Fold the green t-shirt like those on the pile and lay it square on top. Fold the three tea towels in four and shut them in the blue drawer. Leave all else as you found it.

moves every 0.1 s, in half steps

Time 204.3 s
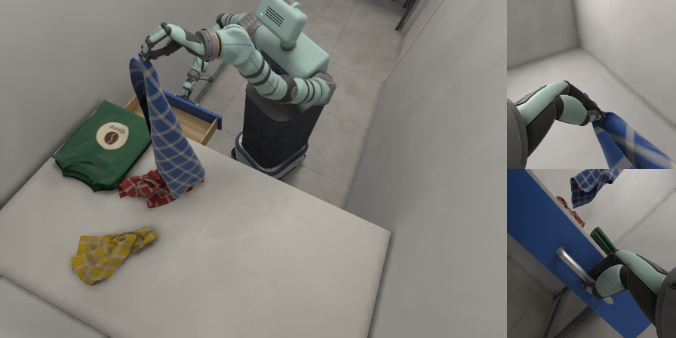C563 R441790492474579445467439428000t514534603i518544606m507543604e487755599 L456606365419535453530594518000t513465605i517458605m504460604e542668409

R516486532
R516488532
R516488532
R516488532
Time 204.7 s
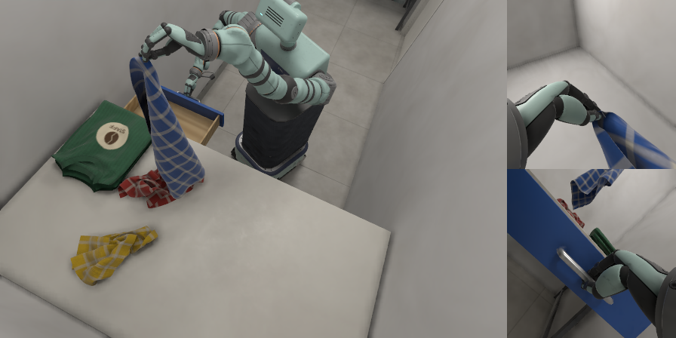C563 R443790497475579444467439428000t514534603i518544606m507543604e490752603 L456606365419535453530594518000t513465605i517458605m504460604e542668409

R516488532
R516488532
R516488532
R516488532
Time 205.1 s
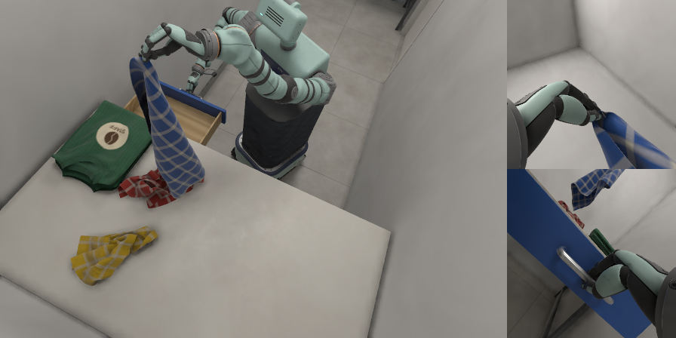C563 R446790502474579444467439428000t514534603i518544606m507543604e494750607 L456606365419535453530594518000t513465605i517458605m504460604e542668409

R516488532
R516488532
R514488531
R513490526
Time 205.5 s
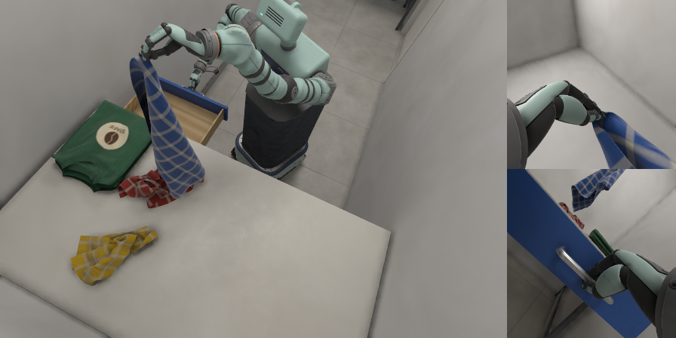C563 R448790507474579444467439428000t514534603i518544606m507543604e498746609 L456606365419535453530594518000t513465605i517458605m504460604e542668409

R511490520
R507490516
hold
hold
R503490506t503524488i498480490m498493496
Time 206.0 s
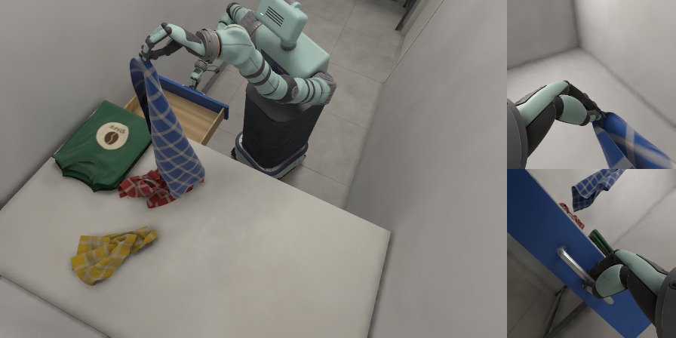C563 R449790508474579444467439428000t514534603i518544606m507543604e500745610 L456606365419535453530594518000t513465605i517458605m504460604e542668409

Rt501509497i499493498m499498499
R503490506t500499500i500501500m500501500
Rt500499500m501501500
R502492504t500499499i500500499m501501499
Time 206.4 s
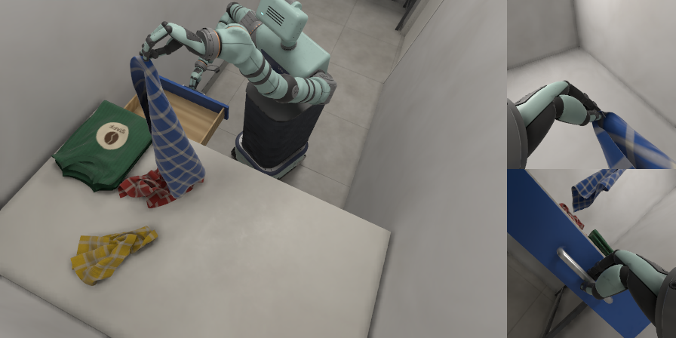C563 R449790508474579444467439428003t514532603i518548607m507546606e499745610 L456605365419535453530594518000t513465605i517458605m504460604e542668409

Rt500498500i500500499m501501499
Rt500494500i500506499m500505499
Rt499486501i500513499m498512499
Rt499483501i500519498m498518499
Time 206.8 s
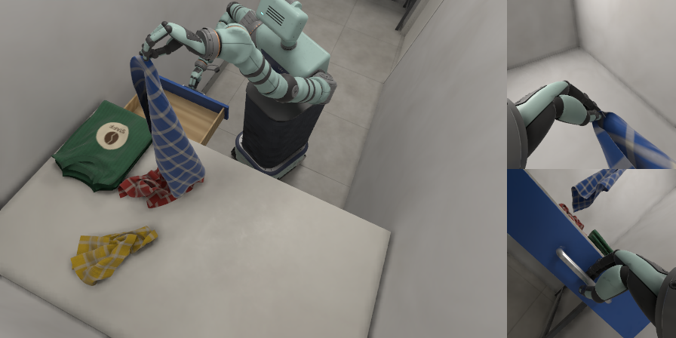C563 R449790509474579444467439428020t513523604i518556605m507555605e499745611 L456605366419535453530594518000t513465605i517458605m504460604e542668409

Rt499484501i500516500m497514500
Rt500491500i499509500m497510500
Rt500496500
Ri499500500
hold
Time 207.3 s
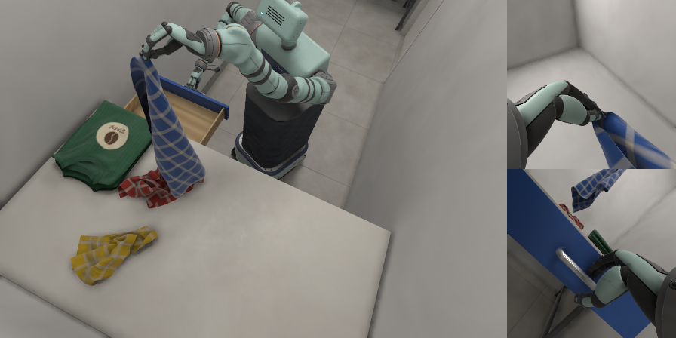C563 R449790509474579444467439428044t513511604i518568605m504568605e499745611 L456606365419535453530594518000t513465605i517458605m504460604e542668409

hold
hold
hold
R508480514
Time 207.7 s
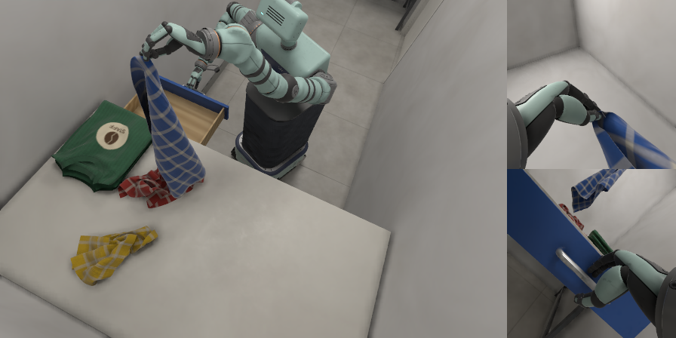C563 R449790509474579444467439428044t513511604i517568605m504568605e499745611 L456606365419535453530594518000t513465605i517458605m504460604e542668409

R515462527
R512442523
R505424507503500499500
R495420485
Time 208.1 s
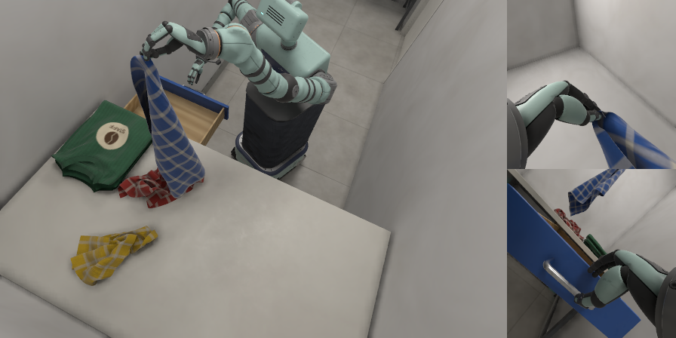C563 R450778513475580445467439428044t513511604i517568605m504568605e501733615 L456605366419534453530594518000t513465605i517458605m504460604e542668409

R488422465503500499500
R482424455503496499500
R482428451500494500500
R484432444500492500500
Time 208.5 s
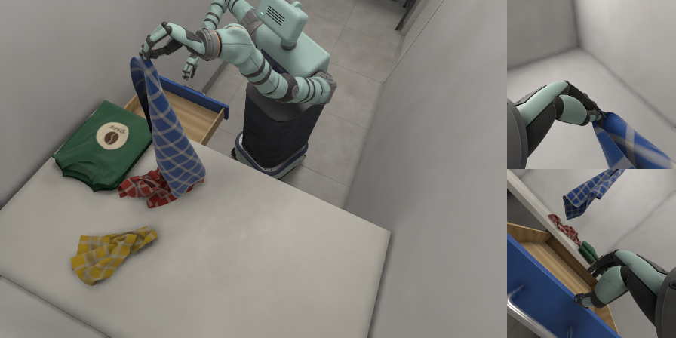C563 R447762504477581446468441426044t513511604i517568605m504568605e488725612 L456606365419535453530594518000t513465605i517458605m504460604e542668409

R486436441499490502500
R486442436499488502500
R486446432499488502500
R489452427499490502500
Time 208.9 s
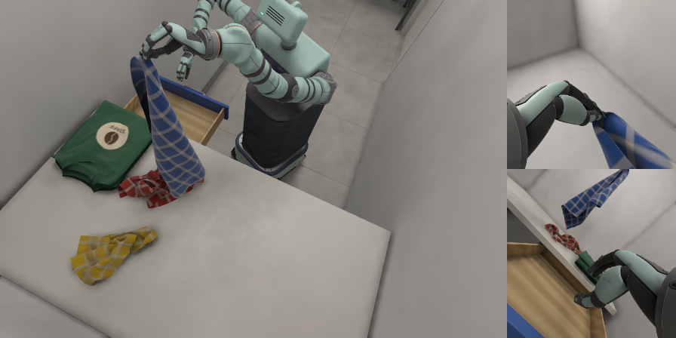C563 R443750489482581444475441423044t513511604i517568605m504568605e471715602 L456605365419535453530594518000t513465605i517458605m504460604e542668409

R491458428500490500500
R493468445500492500500
R495478465
R500488484497498501500
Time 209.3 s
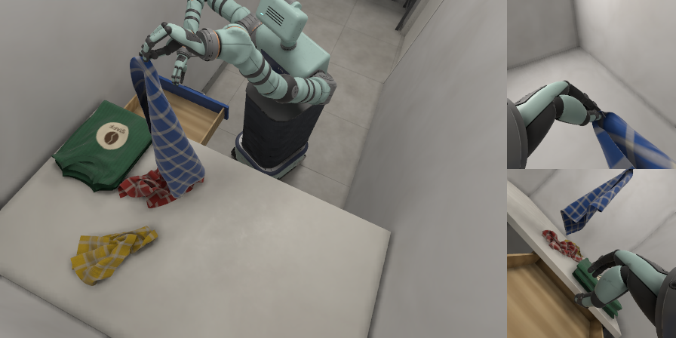C563 R440744476485581444479442422044t513511604i517568605m504568605e461709592 L456606365419535453530594518000t513465605i517458605m504460604e542668409

hold
hold
hold
hold
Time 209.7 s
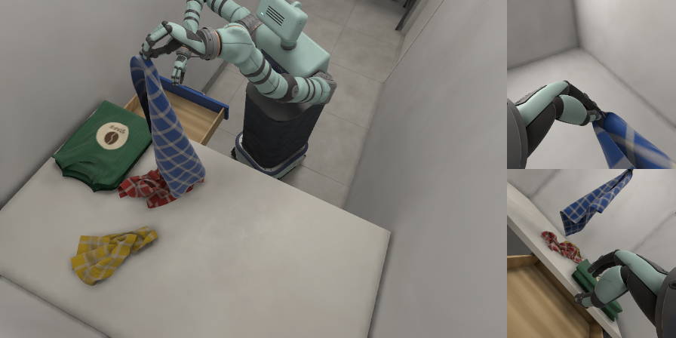C563 R440743476485581443480441422044t513511604i517568605m504568605e460710591 L456605366419535453530594518000t513465605i517458605m504460604e542668409

hold
hold
R505498503
hold
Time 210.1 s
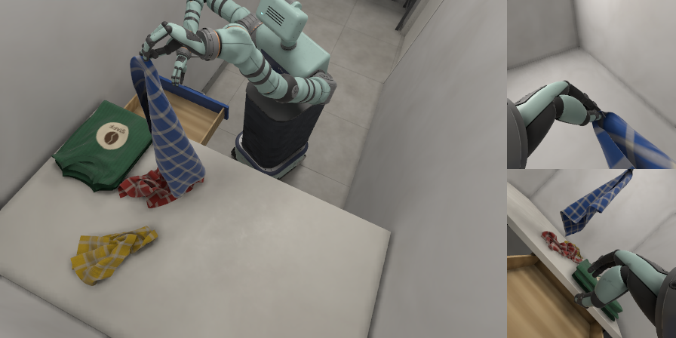C563 R441744476485581443480441422044t513511604i517568605m504568605e460710591 L456605365419535453530594518000t513465605i517458605m504460604e542668409

hold
hold
R505482484500496500500
R505468464500490500500
R505456447499486502500
